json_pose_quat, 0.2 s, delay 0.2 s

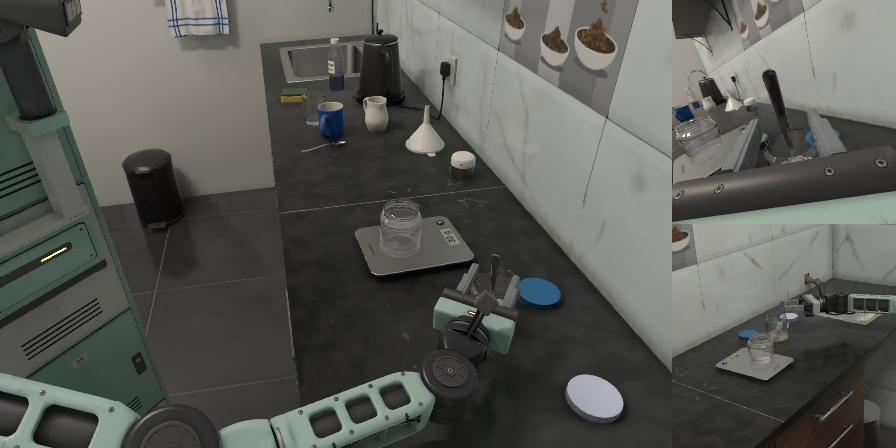R 717 548 126, -11 99 8, 99 11 -1, 54. Camera 895 -84 659, -51 65 -56, 81 59 -4
{"arm": {"position": [0.717, 0.548, 0.126], "rotation": [0.549, -0.455, -0.502, -0.489], "gripper": 0.054}}

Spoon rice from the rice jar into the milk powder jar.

{"arm": {"position": [0.718, 0.548, 0.128], "rotation": [0.513, -0.514, -0.482, -0.490]}}
